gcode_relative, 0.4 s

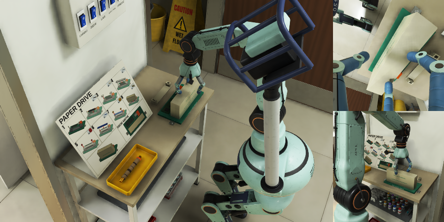R 328 -78 126, 0 0 -100, 99 -17 0, 79, tips 0 -49 146, 41 24 147, -41 24 147. Base. Camera -7 1120 1272, 24 -65 -72, -94 -34 0

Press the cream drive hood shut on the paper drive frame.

G91 G1 X-5.8 Y1.4 Z-14.1 A0.0 B0.0 C0.0 S80.3
